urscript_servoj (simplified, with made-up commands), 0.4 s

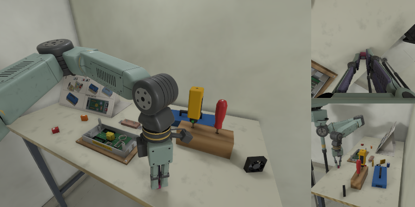R joints -30 105 88 133 78 81 -52, 500 -215 837, 0 0 -100, -78 -63 0, 15. Torso joints 619. Base. Camera 274 -333 1182, 80 42 -43, 46 -89 -3
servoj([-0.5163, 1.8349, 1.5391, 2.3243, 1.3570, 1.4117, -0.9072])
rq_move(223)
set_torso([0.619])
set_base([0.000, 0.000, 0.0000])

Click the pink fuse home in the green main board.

servoj([-0.5985, 1.8712, 1.4445, 2.3418, 1.2711, 1.4480, -0.9192])
rq_move(255)
